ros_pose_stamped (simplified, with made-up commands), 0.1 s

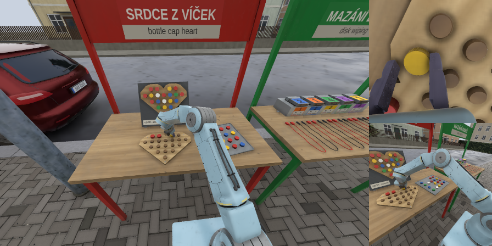R 686 193 31, 23 -25 -94, -71 -70 1, 41. Base. Camera 26 176 658, 78 -8 -62, -10 -100 0
pose: {position: {x: 0.6858, y: 0.1931, z: 0.0315}, orientation: {x: 0.908, y: -0.379, z: 0.159, w: 0.073}}
gripper: {position: 0.0415}
base: {forward: 0.0000, left: 0.0000, turn_left: 0.000}

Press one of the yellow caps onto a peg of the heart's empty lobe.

pose: {position: {x: 0.6840, y: 0.1893, z: 0.0475}, orientation: {x: 0.909, y: -0.378, z: 0.160, w: 0.074}}
gripper: {position: 0.0420}
